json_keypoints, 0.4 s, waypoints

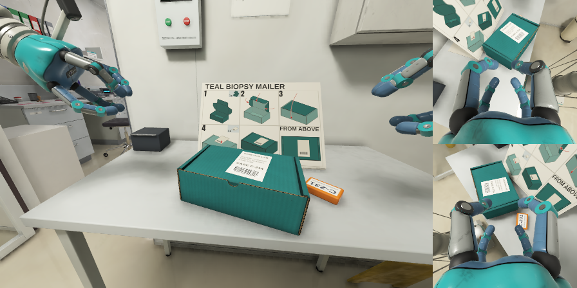R 410 -220 1025, 47 67 -58, 34 -74 -58, 60, tips 0 -37 123, 37 0 123, 0 37 123, -37 0 123. L 440 218 1028, 27 -77 -57, -55 -61 57, 34, tips 0 24 123, 23 0 123, 0 -24 123, -24 0 123. Base. Head 6 21. Camera 169 9 1048, 93 9 -35, 10 -100 0
{"right": {"points": [353.3, -299.8, 1094.2, 396.0, -190.2, 1047.7, 423.1, -249.6, 1001.4], "thumb": [0.0, -36.7, 123.4], "index": [37.0, 0.0, 123.2], "middle": [0.0, 36.7, 122.9], "ring": [-36.8, 0.0, 123.1]}, "left": {"points": [407.9, 310.6, 1096.4, 425.7, 201.1, 1043.3, 455.2, 234.2, 1012.4], "thumb": [0.0, 23.7, 123.0], "index": [23.4, 0.0, 123.0], "middle": [0.0, -23.7, 123.1], "ring": [-24.1, 0.0, 122.8]}, "base": [0.0, 0.0, 0.000], "head": [0.097, 0.358]}

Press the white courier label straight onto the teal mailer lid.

{"done": true}
